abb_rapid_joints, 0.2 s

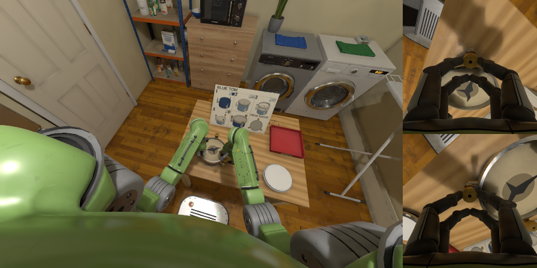R joints -22 -21 51 72 136 127 99, 415 -60 871, -1 1 -100, 52 85 0, 20, tips 19 -18 147, 18 18 147, -18 6 142, -18 -6 142. L joints -14 -22 46 79 47 -131 -88, 414 114 872, -1 0 -100, 86 51 -1, 21, tips 19 19 146, 18 -18 146, -18 -6 142, -18 6 142. Torso joints 797. Base. Camera 98 17 1628, 49 13 -86, 26 -97 0
T_ROB_R: MoveAbsJ [-22.1,-20.8,50.6,71.5,135.7,126.6,98.7], vmax, fine, tool0;
T_ROB_R: g_MoveTo 20.5;
T_ROB_R: Set_thumb [18.6,-18.1,146.6];
T_ROB_R: Set_index [18.4,18.4,146.7];
T_ROB_R: Set_middle [-18.4,6.0,142.1];
T_ROB_R: Set_ring [-18.4,-6.0,142.1];
T_ROB_L: MoveAbsJ [-14.0,-21.8,46.0,79.1,47.4,-130.5,-87.9], vmax, fine, tool0;
T_ROB_L: g_MoveTo 21.3;
T_ROB_L: Set_thumb [18.5,19.1,146.0];
T_ROB_L: Set_index [18.4,-18.2,146.4];
T_ROB_L: Set_middle [-18.4,-6.1,141.9];
T_ROB_L: Set_ring [-18.4,5.9,142.2];
Set_torso [797.4];
Set_base [0.0,0.0,0.0];

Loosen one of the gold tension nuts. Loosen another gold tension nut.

T_ROB_R: MoveAbsJ [-23.3,-20.8,53.6,67.4,136.4,125.3,70.1], vmax, fine, tool0;
T_ROB_R: g_MoveTo 5.9;
T_ROB_R: Set_thumb [18.6,-2.1,140.5];
T_ROB_R: Set_index [18.4,-3.3,138.0];
T_ROB_R: Set_middle [-18.4,-0.7,139.2];
T_ROB_R: Set_ring [-18.4,0.6,139.2];
T_ROB_L: MoveAbsJ [-12.6,-23.1,50.4,74.8,46.2,-128.4,-60.8], vmax, fine, tool0;
T_ROB_L: g_MoveTo 6.2;
T_ROB_L: Set_thumb [18.8,5.5,140.9];
T_ROB_L: Set_index [18.4,1.6,139.0];
T_ROB_L: Set_middle [-18.4,-0.1,139.2];
T_ROB_L: Set_ring [-18.4,-0.9,139.2];
Set_base [0.1,0.1,0.0];
